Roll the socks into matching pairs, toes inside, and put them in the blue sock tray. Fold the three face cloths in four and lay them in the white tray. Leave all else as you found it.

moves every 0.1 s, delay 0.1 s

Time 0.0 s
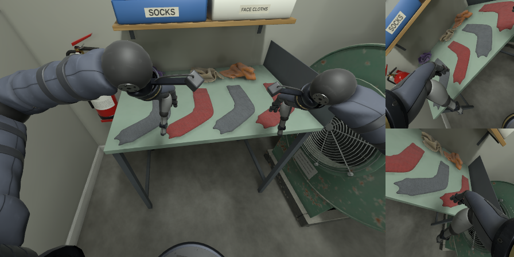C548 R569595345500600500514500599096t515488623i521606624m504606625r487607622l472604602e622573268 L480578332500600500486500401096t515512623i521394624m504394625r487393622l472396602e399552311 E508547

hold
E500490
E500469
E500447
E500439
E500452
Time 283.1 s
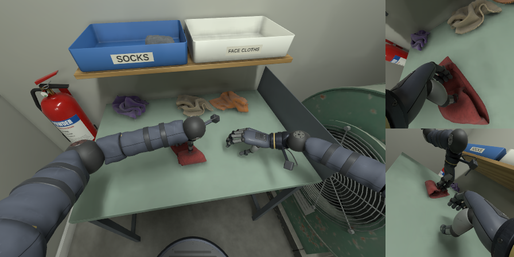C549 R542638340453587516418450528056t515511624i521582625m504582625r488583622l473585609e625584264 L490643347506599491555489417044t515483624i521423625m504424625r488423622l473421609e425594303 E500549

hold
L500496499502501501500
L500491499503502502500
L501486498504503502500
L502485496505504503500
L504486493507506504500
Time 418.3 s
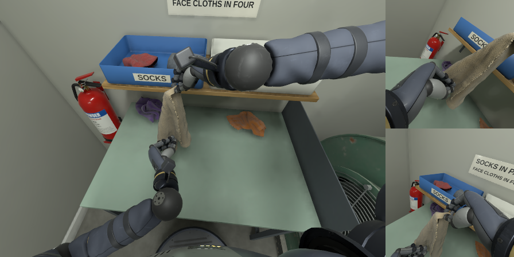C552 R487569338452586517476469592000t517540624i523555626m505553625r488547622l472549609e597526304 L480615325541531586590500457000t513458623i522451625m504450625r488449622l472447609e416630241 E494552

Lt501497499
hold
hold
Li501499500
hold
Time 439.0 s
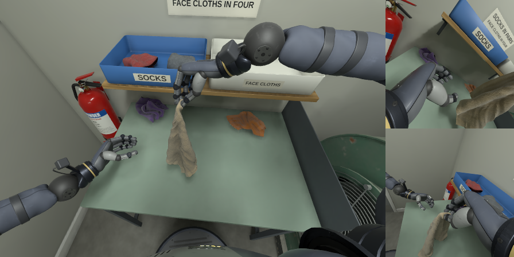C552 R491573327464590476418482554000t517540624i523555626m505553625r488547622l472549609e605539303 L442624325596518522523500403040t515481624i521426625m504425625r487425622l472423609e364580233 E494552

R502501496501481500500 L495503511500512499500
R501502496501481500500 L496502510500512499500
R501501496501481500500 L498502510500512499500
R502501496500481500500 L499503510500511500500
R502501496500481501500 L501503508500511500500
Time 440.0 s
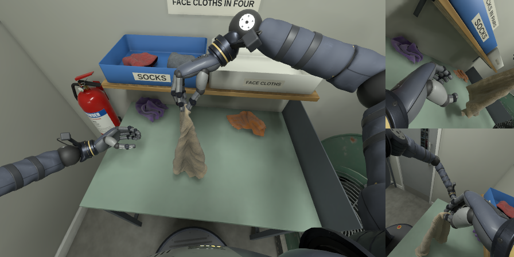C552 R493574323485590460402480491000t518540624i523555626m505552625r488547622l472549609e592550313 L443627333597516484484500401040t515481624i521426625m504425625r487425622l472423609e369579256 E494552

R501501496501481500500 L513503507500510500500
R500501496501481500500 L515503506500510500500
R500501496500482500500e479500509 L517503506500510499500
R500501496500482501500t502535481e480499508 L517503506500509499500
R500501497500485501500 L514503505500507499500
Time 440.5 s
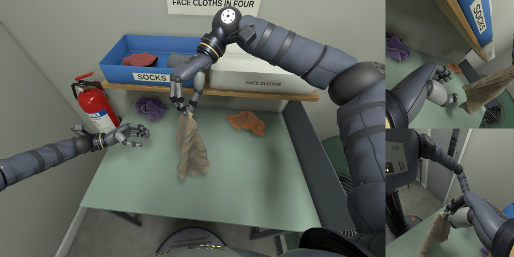C552 R494575321498591458411479459000t519540624i523555626m505551625r488547622l472549609e581552317 L451629336593514466466500406040t515481624i521426625m504425625r487425622l472423609e376583268 E494552

R500500498500490500500i496477489 L510502503500505500500
R500499499500495499500 L505501501
L502499500500501500500
hold
hold
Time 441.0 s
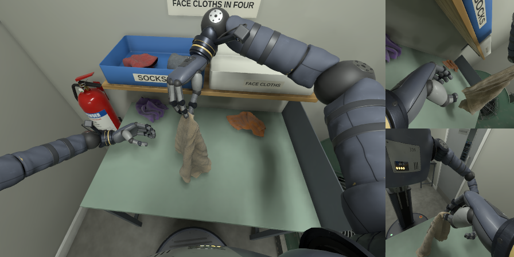C552 R494575321504591458418479447000t518540624i522555626m505551625r488547622l472549609e577553319 L454630337591514460460500409040t515481624i521426625m504425625r487425622l472423609e378584271 E494552

L500500500
hold
hold
hold
hold
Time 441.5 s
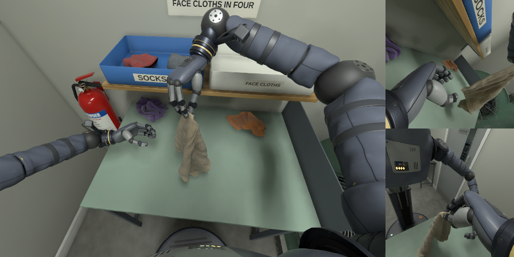C552 R494575321504591458417479448000t518540624i522555626m505551625r488547622l472549609e577553319 L454630337591514460460500409040t515481624i521426625m504425625r487425622l472423609e378584271 E494552

hold
hold
hold
hold
hold
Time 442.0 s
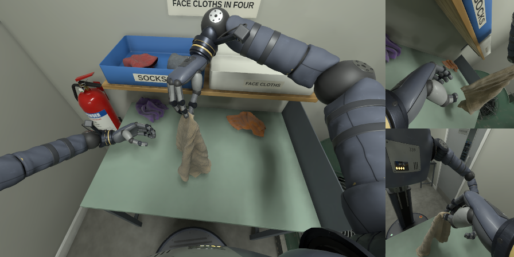C552 R494575321504591458417479448000t518540624i522555626m505551625r488547622l472549609e577553318 L454630337591514460460500408040t515481624i521426625m504425625r487425622l472423609e378584271 E494552

hold
hold
hold
hold
hold
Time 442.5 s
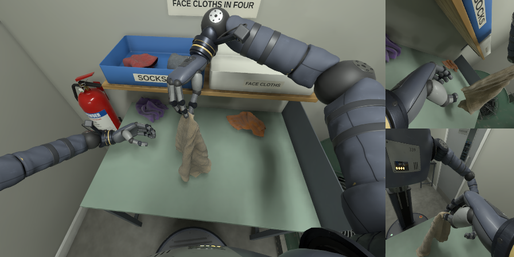C552 R494575321504591458417479448000t518540624i522555626m505551625r488547622l472549609e578553318 L454630337591514460460500408040t515481624i521426625m504425625r487425622l472423609e378584271 E494552

hold
hold
hold
hold
hold
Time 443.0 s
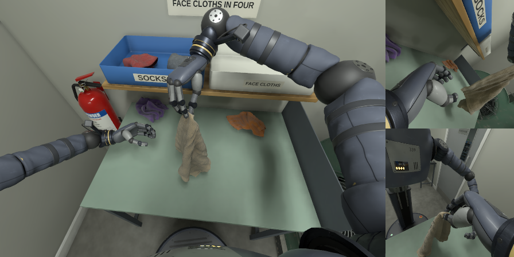C552 R494575321504591458417479448000t518540624i522555626m505551625r488547622l472549609e577553318 L454630337591514460460500408040t515481624i521426625m504425625r487425622l472423609e378584271 E494552

hold
hold
hold
hold
hold
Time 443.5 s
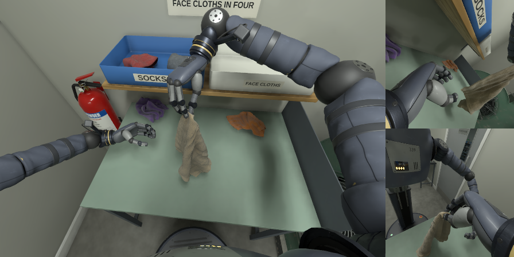C552 R494575321504591458417479448000t518540624i522555626m505551625r488547622l472549609e577553318 L454630337591514460460500408040t515481624i521426625m504425625r487425622l472423609e378584271 E494552

hold
hold
L505500497500498500500t500495500i500505500m500505500r500506500l500506500
L511501493500495500500
L518502490500493500500i500505500m500505500
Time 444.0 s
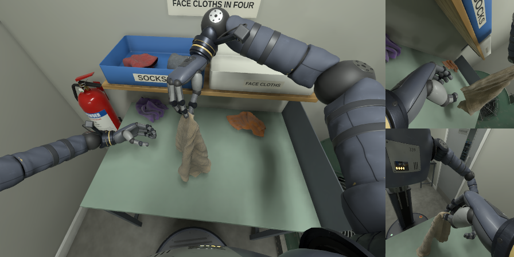C552 R494575320504591458417479448000t518540624i522555626m505551625r488547622l472549609e578553318 L456630336592514463463500407033t515477624i521430626m504429625r487429622l472428609e377584269 E494552

L522502488501491500500t500497500m500501500
L524502488500491500500t501490498i500506499m500503499
L524502489500491500500t500499500i500502500m500501500
L525502491500493500500t500494499i500504499m500503499
L525503492500496500500t499504501i500497500m500500501
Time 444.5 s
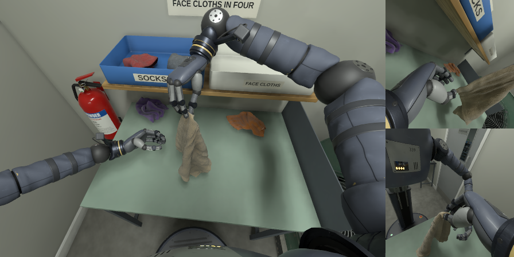C552 R494575321504591458417479448000t518540624i522555626m505551625r488547622l472549609e578553319 L469631331596514477477500403023t515471624i521435625m504432625r487431622l472429609e376589263 E494552

L521502494500498500500
L514502496500498500500t500504501
L507501498
Lm500500499
hold
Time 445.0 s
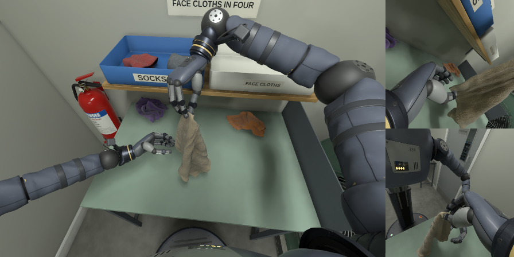C552 R494575321504591458417479448000t518540624i522555626m505551625r488547622l472549609e578553319 L475632329597514480480500402028t515475624i521432625m504432625r487431622l472429609e377592262 E494552

hold
hold
hold
hold
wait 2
L502500500
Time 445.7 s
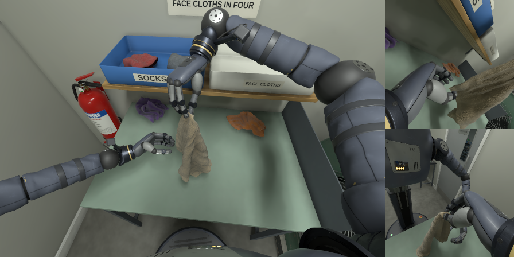C552 R494575321504591458417479448000t518540624i522555626m505551625r488547622l472549609e578553318 L475632329597514480480500402028t515475624i521432625m504432625r487431622l472429609e377592262 E494552

L505501499
L508501498
L510500497
L511500498
L511501498
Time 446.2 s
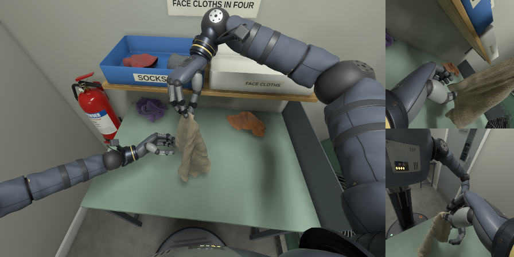C552 R494575321504591458417479448000t518540624i522555626m505551625r488547622l472549609e577553318 L479632328597514480480500402028t515475624i521432625m504432625r487431622l472429609e379594263 E494552

L510501497
L510501497
L508501498
L506500499
hold
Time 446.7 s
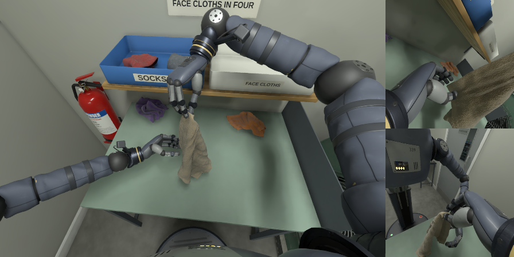C552 R494575321504591458417479448000t518540624i522555626m505551625r488547622l472549609e577553318 L484633327597514480480500402028t515475624i521432625m504432625r487431622l472429609e380596263 E494552

hold
hold
Lt500496500i500502500m500503500r500504500l500503500
Lt500495500i500504500m500504500r500506500l500505500
Lt500495500m500504500l500505500
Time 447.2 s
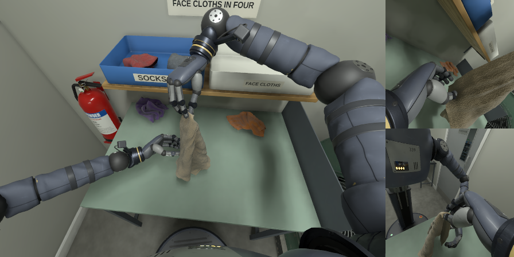C552 R494575321504591458417479448000t518540624i522555626m505551625r488547622l472549609e577553318 L484633327597514480480500402022t515471624i521434625m504435625r487435622l472433609e381596263 E494552

Lt500496500i500504500m500504500r500506500l500505500
Lt500496500i500504500m500504500r500506500l500505500
Lt500496500i500504500m500504500r500506500l500505500
Lt500496500i500504500m500504500r500506500l500505500
Lt500496500i500504500m500504500r500506500l500505500
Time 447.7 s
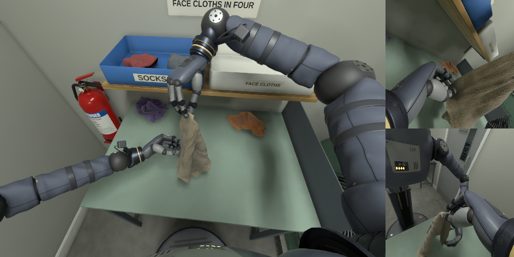C552 R494575321504591458417479448000t518540624i522555626m505551625r488547622l472549609e577553318 L484633327597514480480500402010t515465624i521440625m504441625r487444622l472440609e381596263 E494552

Lt500495500i500504500m500504500r500506500l500505500
Lt500495500i500504500m500505500r500506499l500505500
Lt500495500i500504500m500505500r500502499l501505500
Lt500495500i500504500m500505500
Li500505500m500504500
